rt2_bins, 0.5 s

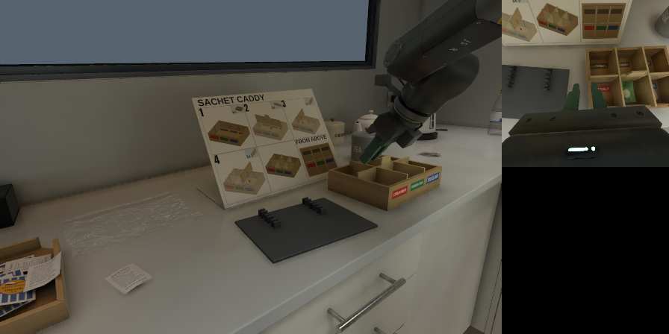R 336 -413 1024, 50 -34 -79, -49 -87 7, 22. Base. Camera 286 269 1203, 44 -85 -29, -89 -45 -5

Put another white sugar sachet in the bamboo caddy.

0 177 207 127 129 126 138 205 128 128 128
